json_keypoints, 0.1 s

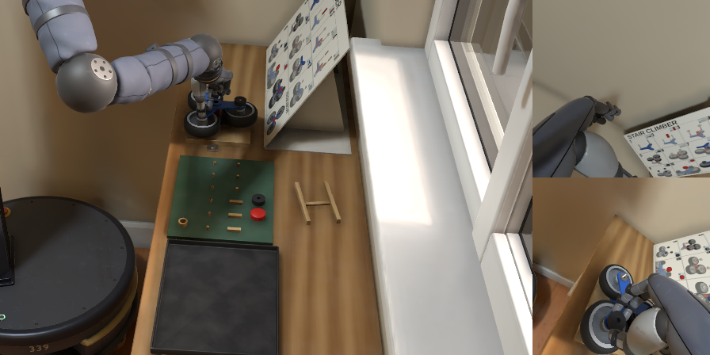R 402 -195 837, -1 -1 -100, 39 92 -1, 18, tips 14 30 124, 23 64 125, 6 62 125, -10 40 60, -21 40 55. L 611 -23 1312, 0 0 -100, -100 0 0, 96, tips 15 12 123, 21 -106 124, 4 -106 125, -13 -107 122, -28 -104 102. Camera 111 -1605 1815, 24 74 -63, 97 -24 8
{"right": {"points": [403.6, -194.6, 957.3, 395.1, -212.8, 837.5, 409.8, -178.1, 837.1], "thumb": [13.8, 30.1, 123.8], "index": [23.5, 64.0, 124.7], "middle": [5.6, 61.6, 124.8], "ring": [-9.7, 40.1, 60.4], "little": [-21.0, 39.7, 55.0]}, "left": {"points": [610.8, -23.2, 1432.2, 552.5, -23.2, 1312.3, 668.5, -23.1, 1312.1], "thumb": [15.0, 12.0, 123.1], "index": [21.1, -105.7, 124.2], "middle": [4.0, -106.2, 125.3], "ring": [-12.5, -106.9, 121.5], "little": [-28.1, -104.4, 102.2]}}

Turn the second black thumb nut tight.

{"right": {"points": [402.1, -192.8, 957.1, 393.2, -200.3, 837.1, 410.2, -184.7, 837.1], "thumb": [17.0, 42.4, 120.3], "index": [22.5, 57.2, 123.8], "middle": [5.6, 56.0, 122.6], "ring": [-9.7, 40.7, 57.8], "little": [-20.7, 39.6, 54.1]}, "left": {"points": [610.4, -23.0, 1432.6, 552.3, -23.0, 1312.7, 668.3, -22.9, 1312.5]}}
